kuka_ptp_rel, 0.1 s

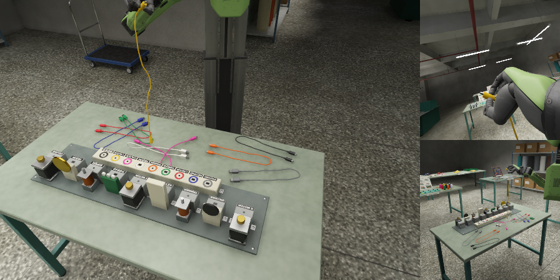R joints 15 55 136 -64 102, 552 -319 580, 91 23 -34, 39 -73 56, 1, tips 19 36 105, 20 58 108, 6 45 63, -10 44 56. Torso joints 857. Base. Camera 1412 -138 796, -75 2 -66, 4 100 -1

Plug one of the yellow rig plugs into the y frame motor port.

GRIP(0.0)
